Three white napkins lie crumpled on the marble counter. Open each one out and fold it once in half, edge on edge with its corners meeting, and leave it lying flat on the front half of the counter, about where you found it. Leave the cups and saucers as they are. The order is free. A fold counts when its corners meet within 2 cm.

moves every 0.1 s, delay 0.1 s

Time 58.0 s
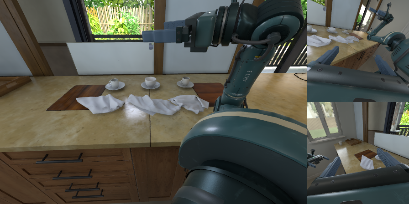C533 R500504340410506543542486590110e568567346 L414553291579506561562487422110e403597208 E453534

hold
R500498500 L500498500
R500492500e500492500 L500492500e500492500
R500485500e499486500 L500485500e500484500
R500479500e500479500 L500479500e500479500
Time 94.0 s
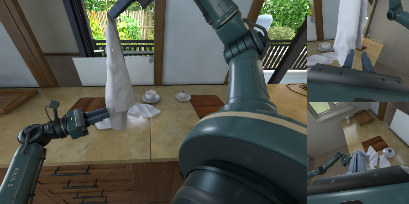C533 R466495367419557510512500599002e563517347 L455574347583500556556500417025e427594246 E453534

L506501504
L503500502
hold
hold
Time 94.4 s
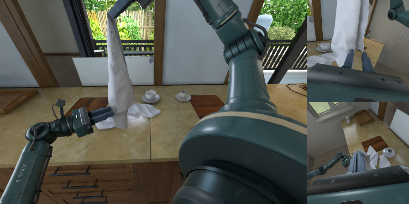C533 R466495367419557510512500599002e563517347 L458574349583500556556500417025e429593247 E453534

L500500500500500500488
hold
hold
hold
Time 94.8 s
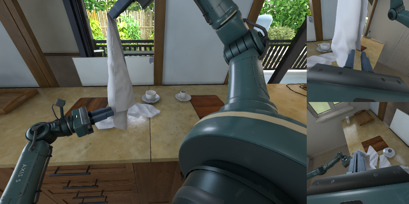C533 R466495367419557510512500599002e563517347 L458574349583500556556500417015e429593247 E453534

L500500500500500500488
hold
hold
hold
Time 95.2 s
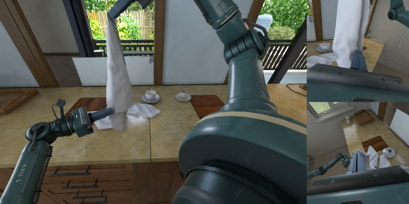C533 R466495367419557510512500599002e563517347 L458574349583500556556500417000e429593247 E453534

hold
hold
hold
hold
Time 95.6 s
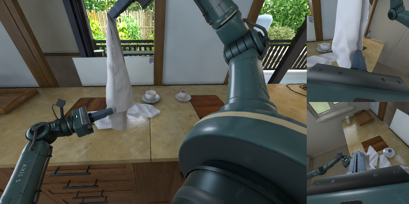C533 R466495367419557510512500599002e563517347 L458574349583500556556500417000e429593247 E453534

hold
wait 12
L501500497500500500511
L502500495500500500523
L503500494
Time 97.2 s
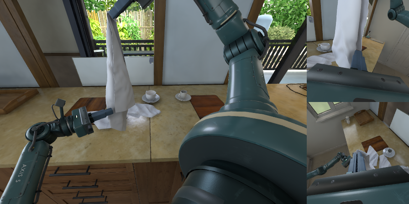C533 R466495367419557510512500599002e563517347 L458574349583500556556500417003e429594247 E453534

L503500494500500500522e504506496
L502500494
L503500495
L504500498
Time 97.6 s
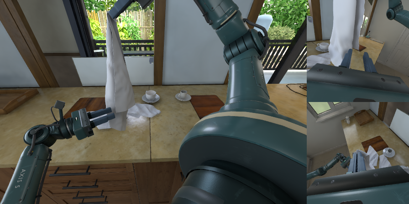C533 R466495367419557510512500599002e563517347 L460574346583500556556500417034e430597245 E453534

L505500501
L507500504
L509500505
L508500505
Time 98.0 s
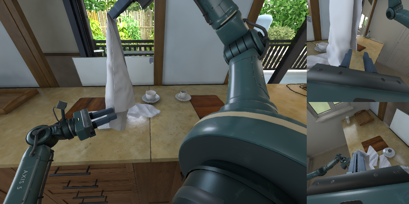C533 R466495367419557510512500599002e563517347 L462574347583500556556500417034e431596246 E453534

L506500504e499497502
hold
hold
hold
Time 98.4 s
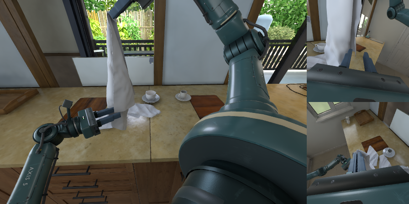C533 R466495367419557510512500599002e563517347 L464574348583500556556500417034e431596246 E453534

hold
hold
hold
hold
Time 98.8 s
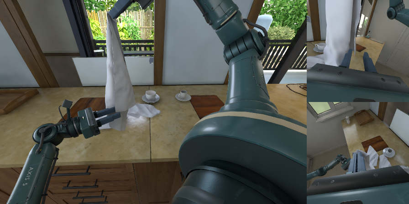C533 R466495367419557510512500599002e563517347 L464574348583500556556500417034e431596246 E453534

hold
hold
hold
hold
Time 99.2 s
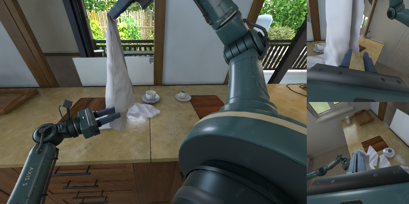C533 R466495367419557510512500599002e563517347 L464574348583500556556500417034e431596246 E453534

hold
hold
hold
hold
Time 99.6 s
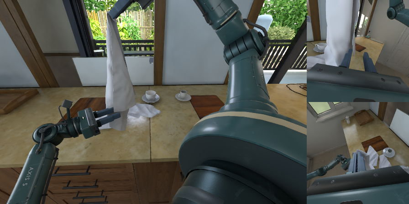C533 R466495367419557510512500599002e563517347 L464574348583500556556500417034e431596246 E453534

hold
hold
hold
hold
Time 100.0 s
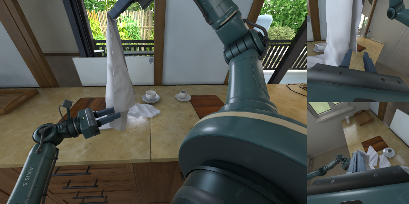C533 R466495367419557510512500599002e563517347 L464574348583500556556500417034e431596246 E453534

hold
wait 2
L498500504500500500480
L496500507500500500466
L497500505
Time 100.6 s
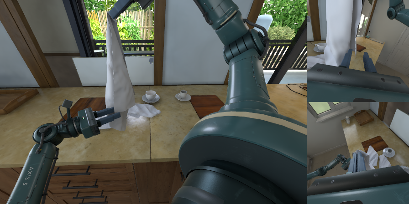C533 R466495367419557510512500599002e563517347 L464574349583500556556500417027e431594247 E453534

hold
hold
hold
hold
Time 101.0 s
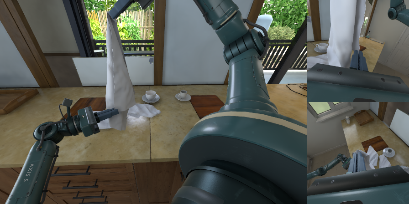C533 R466495367419557510512500599002e563517347 L463574350583500556556500417002e431594248 E453534

hold
hold
hold
hold
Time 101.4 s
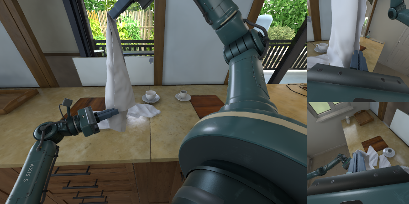C533 R466495367419557510512500599002e563517347 L463574350583500556556500417002e431594248 E453534

hold
hold
hold
hold
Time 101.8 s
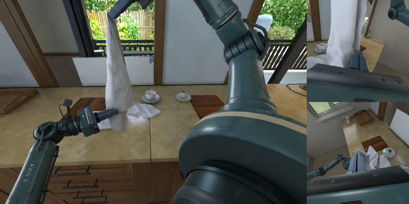C533 R466495367419557510512500599002e563517347 L463574350583500556556500417002e431594248 E453534

hold
hold
hold
hold
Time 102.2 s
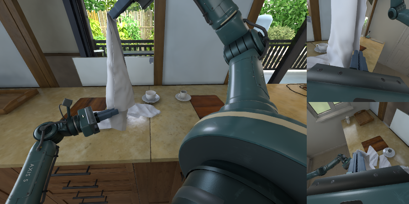C533 R466495367419557510512500599002e563517347 L463574350583500556556500417002e431594248 E453534

hold
hold
hold
hold
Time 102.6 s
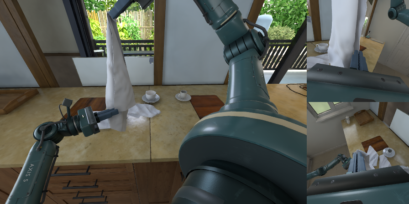C533 R466495367419557510512500599002e563517347 L463574350583500556556500417002e431594248 E453534

R504501501 L499499499499499501500
R509501502500501499500 L499497497498499503500
R516502503500502499500 L499496495496498505500
R522503505500503499500 L499494493495497506500
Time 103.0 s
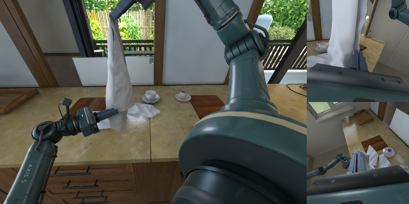C533 R468495367419558510513500599002e564517347 L463573349582503557557500418002e429594247 E453534

R528505507500503499500 L499492491494496508500
R534506508499504498500 L498489489492495510500
R538506508499507498500 L498487488491494511500
R540506508499509498500 L499485488491494511500
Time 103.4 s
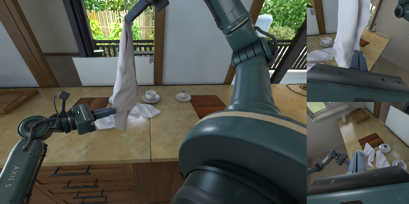C533 R480498370421559514518500598002e571522345 L462570345577518561562499421002e423593244 E453534

R540506508499511498500 L501482489492495510500
R538507507499512497500 L502481490493495509500
R535507506499515497500 L504479491493495507500
R533506504499517497500 L505477492494496505500
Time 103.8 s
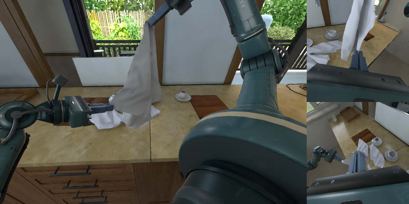C533 R497500374426561526533501594002e578528343 L462562341568537564568500427002e415585245 E453534

R532505503498518497500 L507476493495497505500
R532506503498518498500 L508476494496496504500e499480512
R532506503498518498500 L508476495496496504500
R532506502498519497500 L508476495496496504500
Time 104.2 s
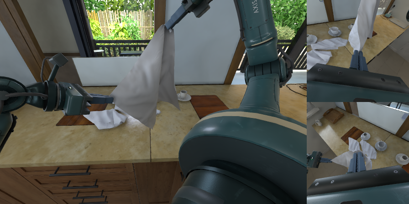C533 R512503376437565543557501582002e582533341 L465552337561547564573500431002e412576249 E453534

R531507501499518497500 L509477494496497504500
R531508501499515498500 L509479494496497504500
R526509501499510499500 L509484496497497503500
R521509500499507499500 L509489498498497502500
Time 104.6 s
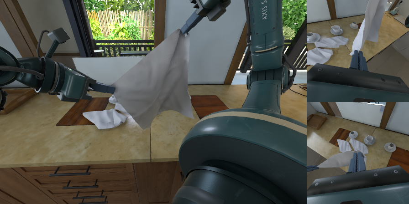C533 R526506377452567556576501565002e584537340 L469542335554555564576500435002e412565254 E453534

R517509500500505499500 L508491498498498501500
R519511500500503499500 L510491497497498502500
R527517499500502500500 L515491497496497503500
R534523498501501500500 L520491497496496503500e506475509
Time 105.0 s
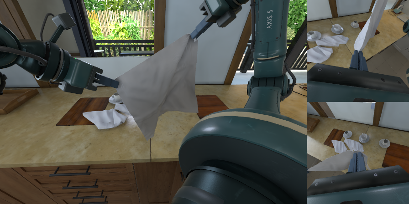C533 R536511377457568559581500558002e588546337 L474537334549560563579500439002e415557258 E453534

R537527497501498500500e519533476 L524493497495496503500e504471508
R535528497501495501500e520533471 L524494497495496503500e506469506
R532527497502495501500e519530468 L523495498496496503500e506469505
R528524497502496501500e516524469 L521497498497496503500e506472504
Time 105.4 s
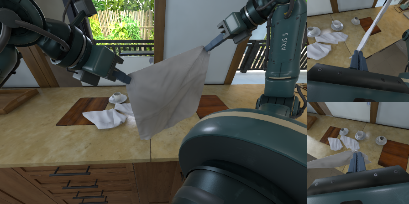C533 R552523376454566559579500561002e596559325 L484534333542566562583499444002e417544261 E453534

R523520498501496501500e510519476 L516498498497497502500e507477503
R518516498500497501500e505515484 L512498498497498502500e506482502
R512511499500498501500e504510488 L509498499e504486501
R508507500e504505491 L505498500499499501500e502490501
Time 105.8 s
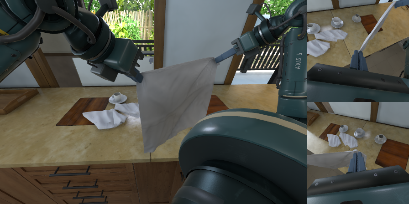C533 R560531375450565558576500565002e599565318 L490533332538570560585500447002e419537262 E453534

L502499499e500494499
hold
hold
R500500500
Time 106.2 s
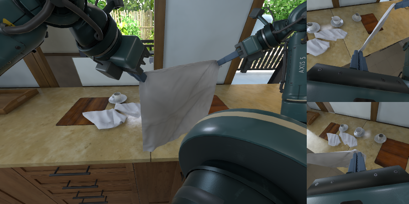C533 R562532375450565557575500566002e600566315 L492532332537571560585500448002e420533262 E453534

R500500500501500500500
hold
R500500500500500500500
hold
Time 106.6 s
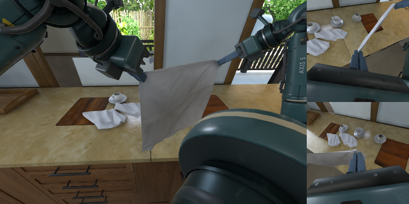C533 R562532375450564558575500566002e600566315 L492532332537571560585500448002e419533262 E453534

hold
hold
hold
hold
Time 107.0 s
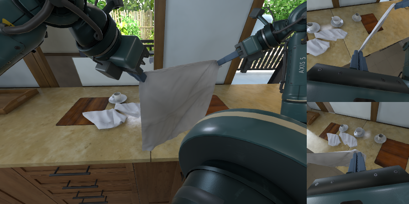C533 R562532375450564558575500566002e600566315 L492532332537571560585500448002e419533262 E453534

hold
hold
hold
hold
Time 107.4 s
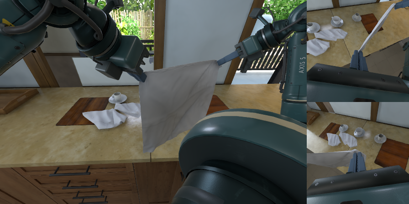C533 R562532375450564558575500566002e600566315 L492532332537571560585500448002e419533262 E453534

hold
hold
hold
hold
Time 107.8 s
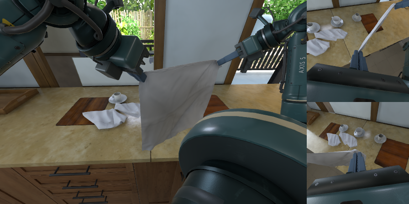C533 R562532375450564558575500566002e600566315 L492532332537571560585500448002e419533262 E453534

hold
hold
hold
hold
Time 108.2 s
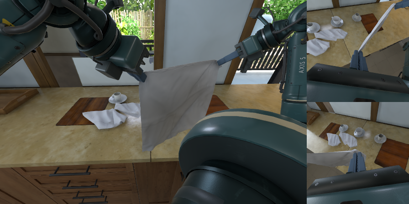C533 R562532375450564558575500566002e600566315 L492532332537571560585500448002e419533262 E453534

hold
hold
hold
hold
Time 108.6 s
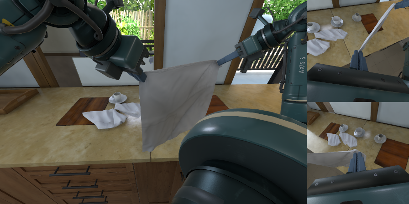C533 R562532375450564558575500566002e600566315 L492532332537571560585500448002e420533262 E453534

hold
hold
hold
hold
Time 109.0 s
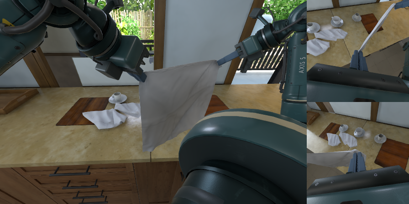C533 R562532375450564558575500566002e600566315 L492532332537571560585500448002e420533262 E453534

hold
hold
hold
hold
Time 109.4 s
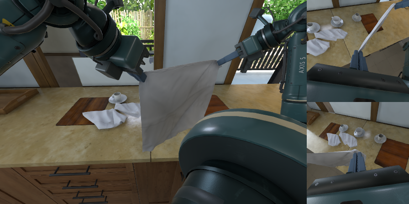C533 R562532375450564558575500566002e600566315 L492532332537571560585500448002e419533262 E453534

hold
hold
hold
hold
R500504499500499498500 L499504500500499500500
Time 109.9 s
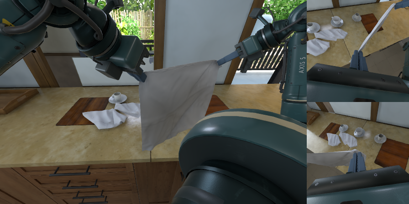C533 R562532375450564558575500566002e600566315 L492532332537571560585500448002e419533262 E453534

R500509499500497496500 L498509500499498500500
R499516498500494493500 L498516499498496501500
R498522498500492490500 L497522499497495501500
R497527500500490488500 L495527502497494502500
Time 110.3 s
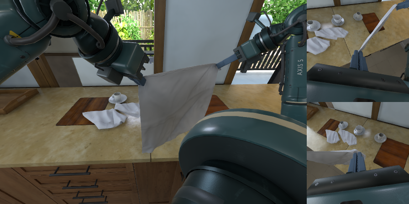C533 R562536375451567555572495569002e600568314 L491536332534572560587500451002e419535261 E453534

R494528503501488488500 L493528505497494502500
R491525510502487489500 L490525511498495501500
R489520516503485490500 L488521517499496500500
R486515523503484491500 L485516523499498500500
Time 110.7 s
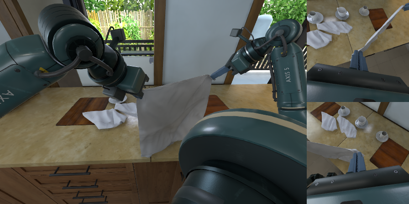C533 R560548376455575548557482580002e601570311 L488548334528575560591500458002e418539261 E453534

R484513527504484493500 L484513526
R483512529504483493500 L483512528
R483511529504483493500e497484515 L483511528
R483511529504483494500 L484511528501500500500
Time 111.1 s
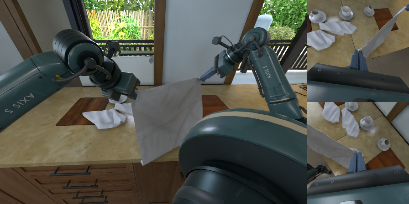C533 R553554388453578541532472590002e599566317 L481555345527576559591500459002e418542262 E453534

R484513529504483494500 L484513528503500499500
R484515529504485494500e489490520 L484515529505499498500
R484516528504486494500e488490520 L484517528508498497500
R484518528503487494500 L484520528512497496500
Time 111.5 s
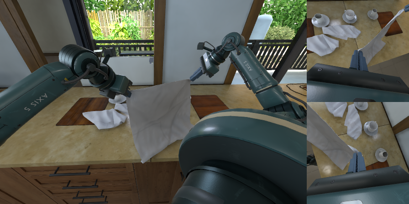C533 R545561400451581533506465594002e596559325 L473560358528573562592500460002e421546263 E453534

R484521527503488495500 L484522527515496495500
R484523527503489495500 L484523527517496493500
R485524527502489495500 L484523528517496493500
R485523527502489495500 L484523527517496493500
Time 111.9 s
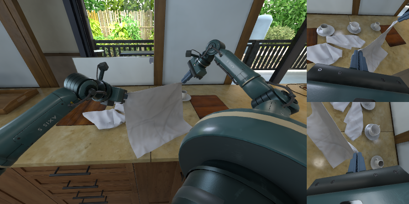C533 R538570413453584528485462591002e591552333 L466570370529556578593501464002e419558261 E453534

R485523527502490495500 L485522526518496493500
R486521524502491495500 L486520523516496494500
R488517520502492496500 L488517519513497495500
R492512515502494497500 L492512514509498496500
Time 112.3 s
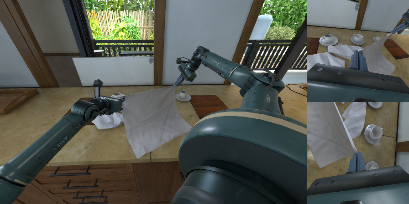C533 R531581425456587522466461586002e579541343 L459581382529530591595500470002e424571259 E453534

R495507510501496498500 L494507509506499498500
R498503504e493492503 L497503504503499499500
hold
R500499500
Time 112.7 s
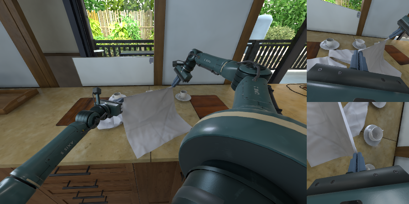C533 R529584429457588521461461583002e576538346 L457584385528522594596500472002e426572260 E453534

hold
hold
R500500500
hold
hold
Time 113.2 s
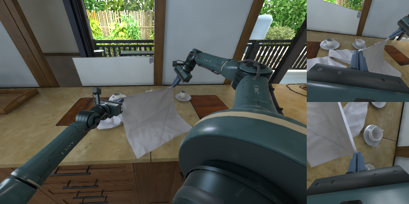C533 R529584429457588521461461583002e576537346 L457584385528522594596500472002e426572260 E453534

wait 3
R501501498 L500501498499500501500
R501502496 L501502496496500501500
R502504493500502499500 L502504493492500502500
R503506491500503498500 L503506491489500503500
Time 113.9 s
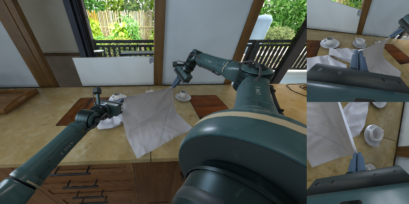C533 R529584428458588521461461584002e577538345 L457584384527526593596500472002e425573259 E453534

R504507488500503498500 L503507488486500504500
R504507486500503498500 L504507486484500505500
R505508485499503498500 L505509484483500506500
R505510484499503498500 L506510483484500505500
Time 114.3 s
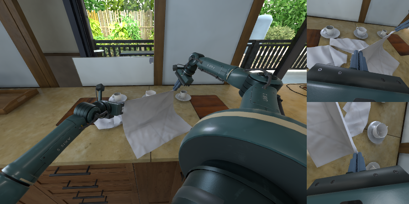C533 R531588421462589523465463586002e584545340 L459588377524550583596500472002e423568260 E453534

R507512482499502498500 L508512481485500505500
R510514479499501497500 L510514478486500504500
R514518476498500497500 L513517475487500504500
R515520473498500497500 L514520473488500504500
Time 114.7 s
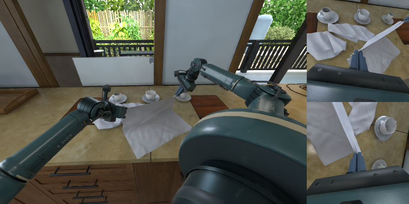C533 R534593414465591523466465587002e588552336 L463593369521566572596500472002e423566261 E453534

R516523473498501496500 L515523473490501503500
R516524473498501496500 L516525474491503503500
R514525475498502497500 L515525475491504503500e502510498
R514525477498503498500e511513478 L515525476491504503500
